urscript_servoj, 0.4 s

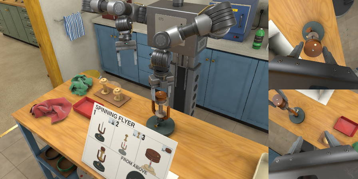R joints 112 22 -89 123 -73 0 -28, 477 -54 1159, 31 29 -91, 69 -72 0, 76. L joints 120 22 -126 103 -61 22 42, 531 200 1076, 0 0 -100, -81 59 0, 66. Torso joints 798. Camera 1250 666 1736, -61 -54 -58, -63 77 -6
servoj([1.9603, 0.3774, -1.5573, 2.1531, -1.2791, 0.0058, -0.4952]) # right
rq_move(79) # right
servoj([2.0967, 0.3819, -2.1936, 1.7985, -1.0666, 0.3805, 0.7264]) # left
rq_move(103) # left
set_torso([0.798])

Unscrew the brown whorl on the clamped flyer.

servoj([2.1059, 0.3770, -2.2099, 1.7995, -1.0499, 0.3879, -0.2630]) # left
